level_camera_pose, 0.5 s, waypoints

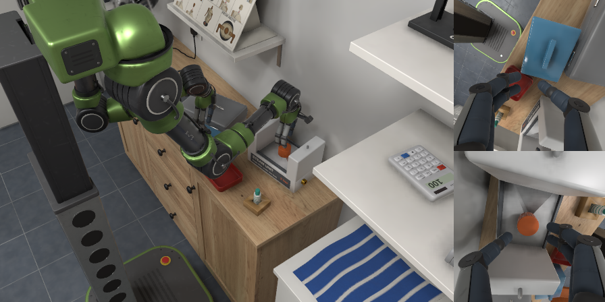R 193 1081 1137, -4 100 -8, -50 -9 -86, 55, tips 0 -37 145, 12 36 147, -12 36 147. L -98 1051 1190, -3 100 -7, 46 7 88, 27, tips 0 23 146, 12 -22 147, -12 -21 147. Base. Camera 1232, -1 71 70, 100 2 0
R548770534496600492450491414055t500500500i500500500m500500500 L476763548497600493546507588027t500500500i500500500m500500500 B500500500

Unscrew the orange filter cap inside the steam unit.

R548783534496600493451492413056t500499500 L476763547497600494547507588027t500501500m500499500 B501501500
